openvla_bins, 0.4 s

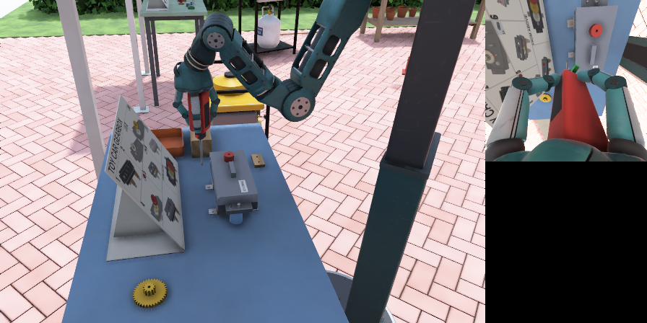R -116 -101 994, 2 84 53, 92 20 -34, 36, tips 0 -19 150, 26 15 151, -26 15 151. Base. Camera 727, 1 -84 -54

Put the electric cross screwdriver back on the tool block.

100 91 189 128 172 157 36 128 128 128 128 128 128 128 128 128 128 128 128
